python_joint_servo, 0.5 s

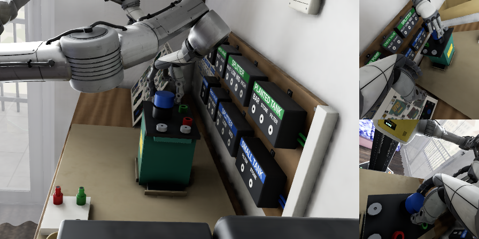R joints 96 33 -65 66 133 -93 -83, 649 1 270, 5 9 -99, -77 64 1, 64, tips 12 11 134, 25 91 136, 7 90 135, -11 44 70. L joints 106 88 -87 124 102 -58 25, 571 271 315, -7 5 -100, -82 57 9, 44, tips 14 -21 134, 26 -81 136, 6 -80 135, -11 -44 71. Torso joints 656. Base. Camera 516 -941 623, 18 90 -40, 98 -13 14
right.servo_j([1.674, 0.581, -1.142, 1.156, 2.320, -1.625, -1.450])
right.gripper.move(0.064)
right.move_thumb(0.012, 0.011, 0.134)
right.move_index(0.025, 0.091, 0.136)
right.move_middle(0.007, 0.090, 0.135)
right.move_ring(-0.011, 0.044, 0.070)
left.servo_j([1.849, 1.544, -1.520, 2.169, 1.775, -1.011, 0.429])
left.gripper.move(0.044)
left.move_thumb(0.014, -0.021, 0.134)
left.move_index(0.026, -0.081, 0.136)
left.move_middle(0.006, -0.080, 0.135)
left.move_ring(-0.011, -0.044, 0.071)
torso.move(0.656)
base.move(0.000, 0.000, 0.000)

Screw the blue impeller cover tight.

right.servo_j([1.706, 0.521, -1.162, 1.058, 2.318, -1.720, -1.419])
right.move_thumb(0.012, 0.010, 0.134)
right.move_middle(0.007, 0.091, 0.135)
right.move_ring(-0.011, 0.044, 0.071)
left.servo_j([1.850, 1.543, -1.519, 2.170, 1.774, -1.012, 0.432])
left.move_thumb(0.013, -0.020, 0.134)
